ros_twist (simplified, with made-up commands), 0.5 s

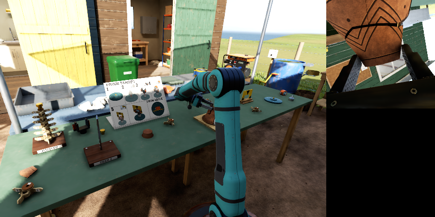R 469 -460 112, -86 -43 -26, 44 -90 4, 66. Base. Camera -80 592 599, 63 -66 -41, -71 -70 3

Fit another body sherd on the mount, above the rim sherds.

twist: {linear: {x: -0.004, y: -0.001, z: -0.003}, angular: {x: 0.00, y: 0.00, z: 0.00}}
gripper: {position: 0.076}
cmd_vel: {linear: {x: 0.000, y: 0.000}, angular: {z: 0.000}}
